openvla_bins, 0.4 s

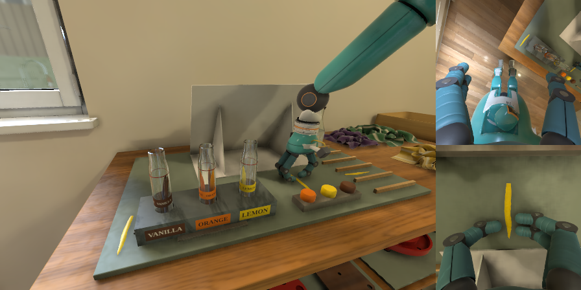R 232 101 524, -2 93 36, -95 9 -30, 20, tips 0 -19 130, 12 18 130, -12 18 130. L -222 -180 95, -1 93 36, 70 -26 67, 126, tips 0 75 145, 12 -74 147, -12 -74 147. Base. Head -46 21. Camera 294, 0 -93 -36

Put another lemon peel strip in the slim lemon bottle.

128 129 129 128 128 128 27 128 132 127 128 125 128 128 125 128 128 128 128 128 128 128 255 128 128 128 128 128 128 128 128 128 128 128 128 128 128
